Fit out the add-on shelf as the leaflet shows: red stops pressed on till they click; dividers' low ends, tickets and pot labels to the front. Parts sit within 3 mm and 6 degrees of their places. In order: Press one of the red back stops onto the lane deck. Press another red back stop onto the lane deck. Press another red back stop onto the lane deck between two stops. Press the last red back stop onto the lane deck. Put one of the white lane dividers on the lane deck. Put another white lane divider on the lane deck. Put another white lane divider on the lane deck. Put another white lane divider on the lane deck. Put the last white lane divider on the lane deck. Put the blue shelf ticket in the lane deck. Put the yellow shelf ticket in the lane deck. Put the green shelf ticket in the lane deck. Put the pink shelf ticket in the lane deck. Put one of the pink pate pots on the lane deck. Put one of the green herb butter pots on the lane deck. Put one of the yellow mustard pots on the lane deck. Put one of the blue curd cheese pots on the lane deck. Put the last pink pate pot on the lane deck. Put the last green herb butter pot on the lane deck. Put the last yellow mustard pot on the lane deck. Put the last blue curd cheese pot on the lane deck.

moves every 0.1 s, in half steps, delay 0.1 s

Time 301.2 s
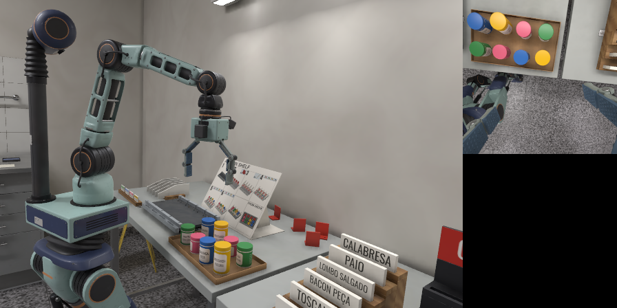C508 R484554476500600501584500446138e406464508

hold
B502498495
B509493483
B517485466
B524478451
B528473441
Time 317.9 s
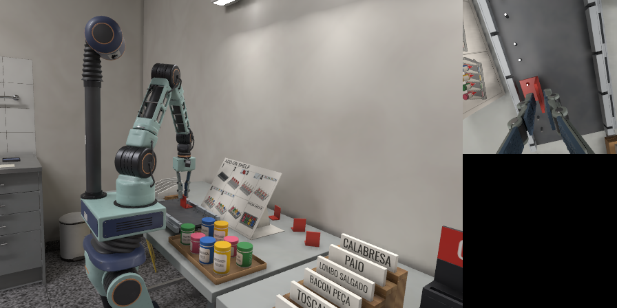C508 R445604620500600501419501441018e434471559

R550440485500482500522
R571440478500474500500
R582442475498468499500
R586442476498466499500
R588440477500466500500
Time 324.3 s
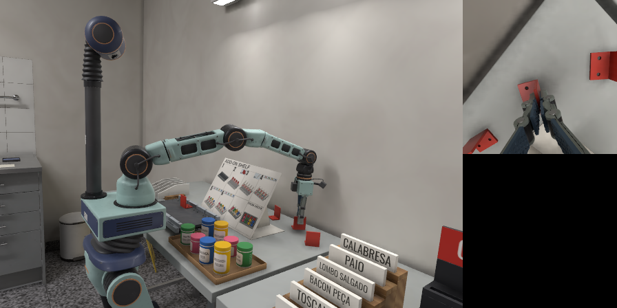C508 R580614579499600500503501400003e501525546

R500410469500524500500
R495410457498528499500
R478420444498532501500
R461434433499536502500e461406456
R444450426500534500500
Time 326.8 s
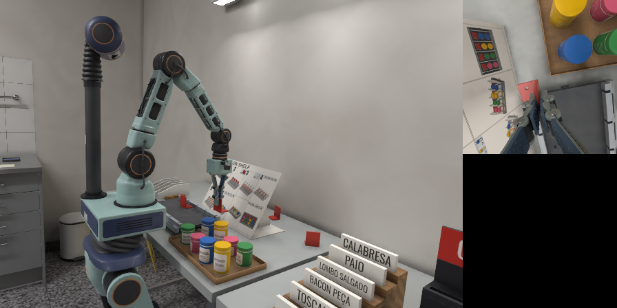C508 R484600575500600499422499438003e441465537

R427526552501508502500
R448522537501506502500
R474516520e507506510
R490510507e510504503
hold
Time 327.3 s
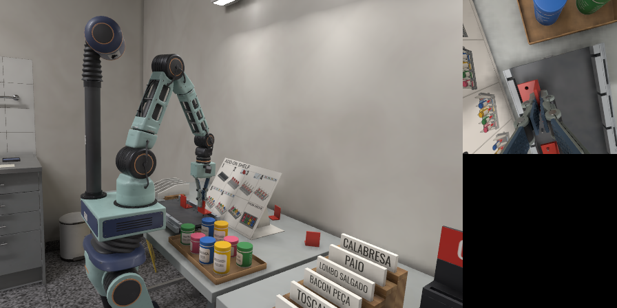C508 R470606585499600499418499442003e441466542

hold
hold
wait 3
R502500499
hold
hold
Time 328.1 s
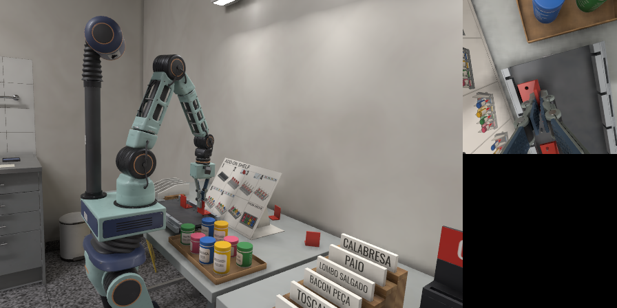C508 R470606585499600500419499442003e441466542

hold
R498508499
R498516499
R500522500502500499500
R500524500
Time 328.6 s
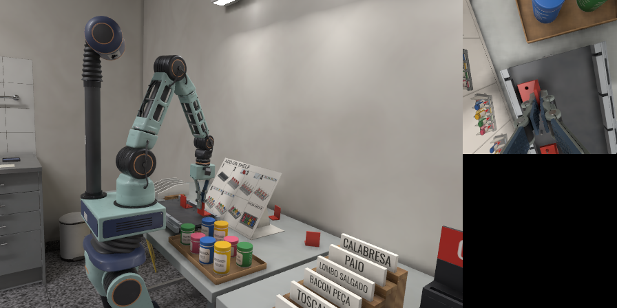C508 R470609585499600500418499442003e443467544

R500524500500500500500
R500522500
R500526500
R500532500
R500532500
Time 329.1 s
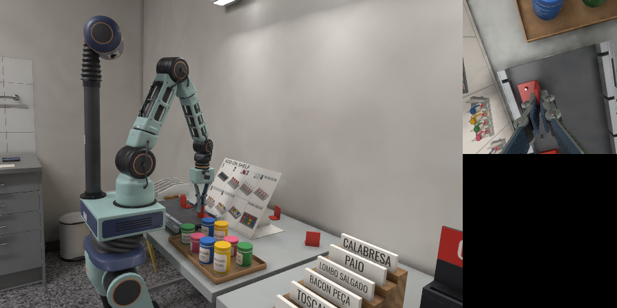C508 R470612585500600501418501442003e444468546

hold
hold
R500514500
R500498500
R498496499
hold
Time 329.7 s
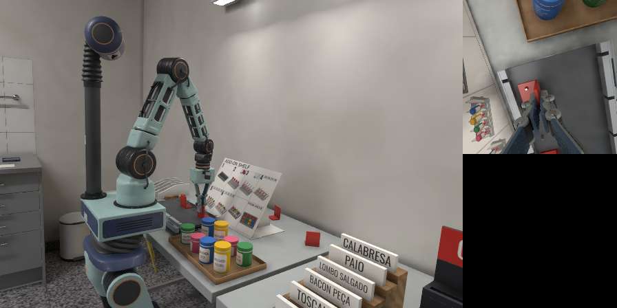C508 R470612585499600501418500442003e444468545

R500494500
hold
R500494500500500500512
hold
R498496499
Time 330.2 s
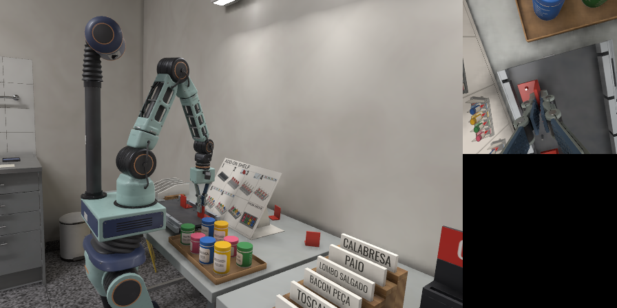C508 R470611585499600501418500442009e444468545

hold
R500500500
R500486500
R502470499
R512454493500496500500
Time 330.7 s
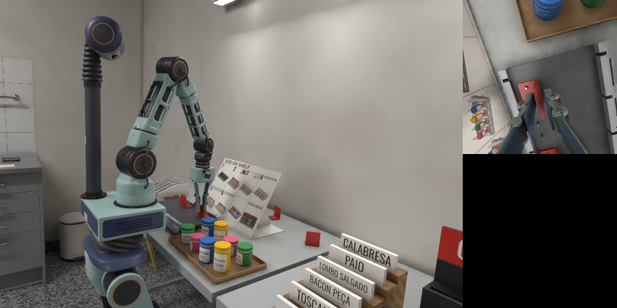C508 R470609585499600501418500442018e441467542

R527444485500494500522
R552444469500488500500
R571454456498484499500
R581466450498484499500
R586474447500484500500
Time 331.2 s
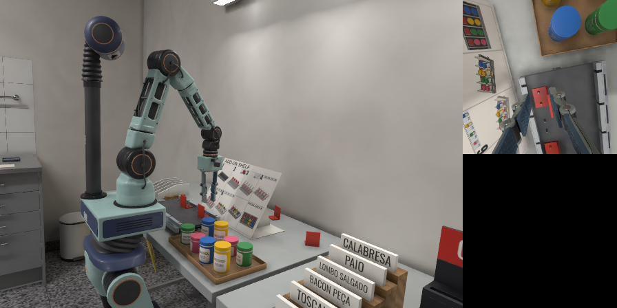C508 R483595578499600501425500434040e439464533

R586482445500482500500
R588486446498482499500
R586486445498482499500
R587484443499482498500
R587484443501484498500
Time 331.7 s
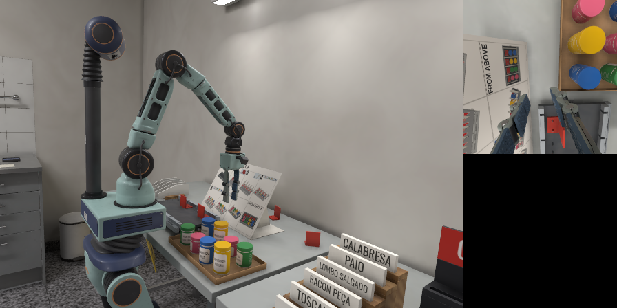C508 R507590563499600501437500422040e447466531

R586486447500484500500
R588488446498482499500
R588490446499482498500
R590496455501482498500e558528485
R595508464501482498500e570536487
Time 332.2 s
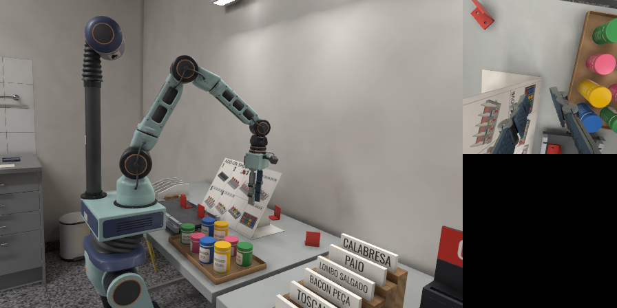C508 R531586548499600501450500413040e461472528

R598522476498482499500
R597532488499482498500
R597538494501482498500
R597538496501482498500
R595540496501484498500
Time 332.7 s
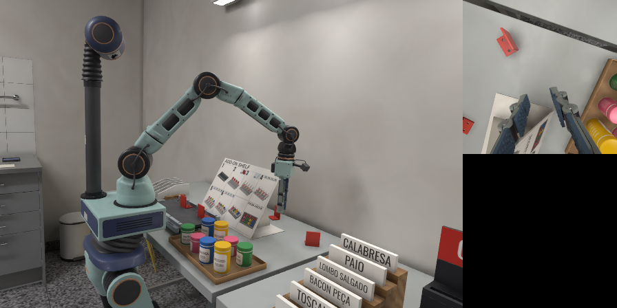C508 R558593544498600501467500406040e483488527

R592540497501484498500
R590538496501484498500
R584534497501484496500
R563526497499488496500
R540516499499494498500
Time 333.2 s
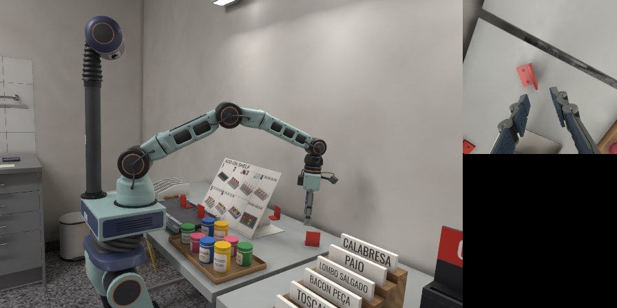C508 R582603542498600501481500402040e500512527

R518506503501496498500
R506502502
hold
hold
R501514502500502500480
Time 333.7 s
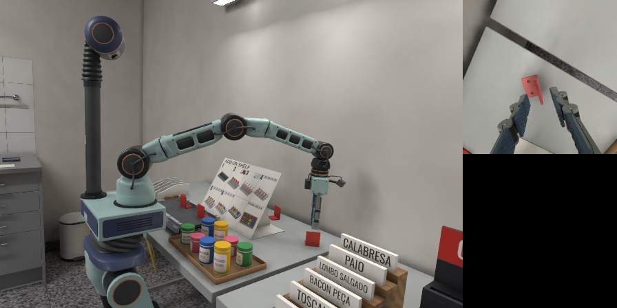C508 R585605542499600501484501401040e501516528

R501528502
R499546502500500500500
R499552502
R499548502
R499536502
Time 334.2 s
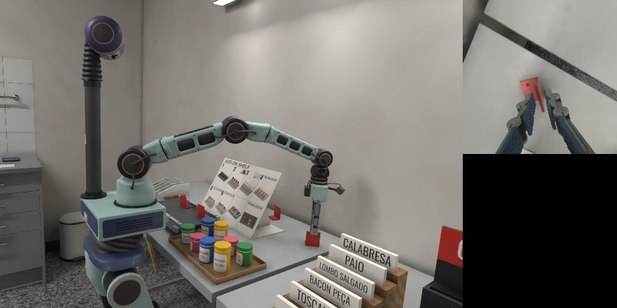C508 R585615543499600501483500401020e503521528

R500518500
R500506500
hold
R500500500501500498480
hold
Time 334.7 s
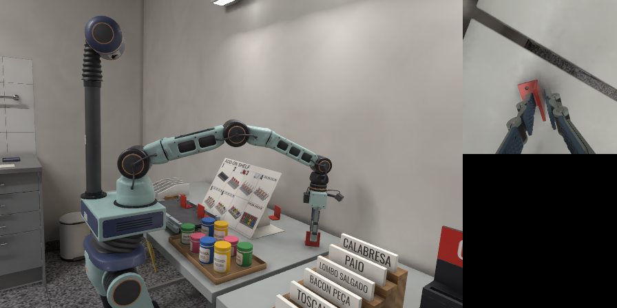C508 R585619543499600501483501401020e503521528

hold
hold
hold
hold
hold
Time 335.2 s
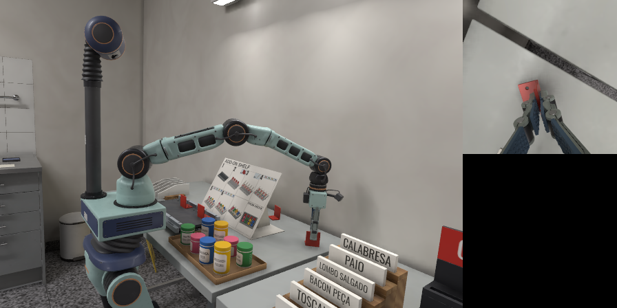C508 R585618543500600501483501401003e503521528

hold
R496488499
R488474499
R460464495500506500500
R429462493499510502500
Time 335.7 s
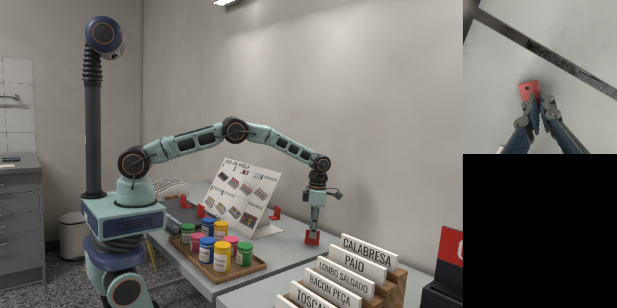C508 R583615543500600501483501401003e500513528

R412456490499512502500
R408454489499512502500
R406456488499512502500
R408456489499512502500
R407456490499512504500
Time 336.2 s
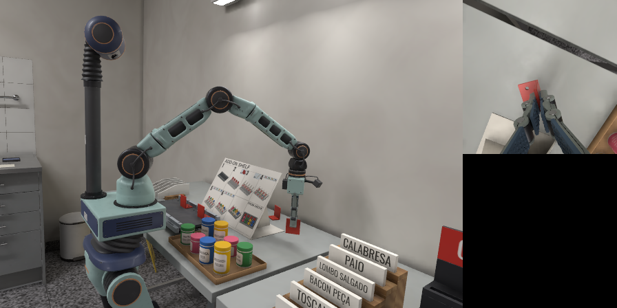C508 R559603540501600501472501404003e482487526

R404458494499514504500e428438490
R402462501499514502500
R404464508499514502500
R405470519499516504500
R405476529499516504500
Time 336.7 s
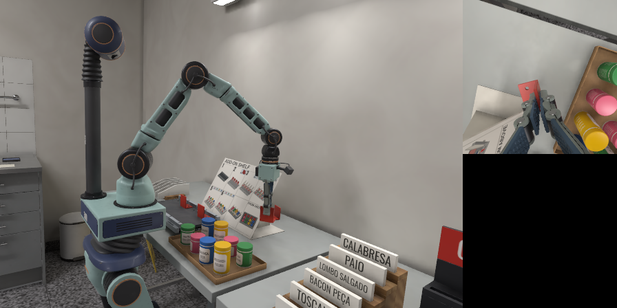C508 R533593539501600500459501409003e460471525

R408482539499516502500
R412488548499518502500
R415496557501518502500
R419502565501518502500
R426506571499516502500
